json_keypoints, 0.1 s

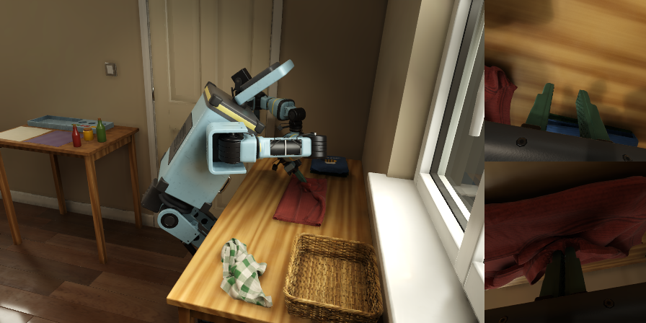R 463 -8 806, 61 -27 -75, 40 92 -1, 3. L 474 225 869, 0 0 -100, 41 91 0, 30. Base. Camera -90 -1488 1508, 15 92 -37, 99 -15 3
{"right": {"points": [390.3, 24.5, 895.4, 458.5, -18.6, 805.8, 467.7, 2.8, 805.6]}, "left": {"points": [474.8, 224.6, 989.3, 484.4, 248.0, 869.4, 464.1, 202.4, 869.3]}, "base": [0.0, 0.0, 0.000]}

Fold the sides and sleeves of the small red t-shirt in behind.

{"right": {"points": [388.8, 28.6, 893.9, 458.1, -13.0, 804.7, 466.1, 5.3, 804.6]}, "left": {"points": [474.8, 224.6, 989.5, 484.4, 247.9, 869.6, 464.0, 202.3, 869.5]}, "base": [-0.2, -0.1, 0.000]}
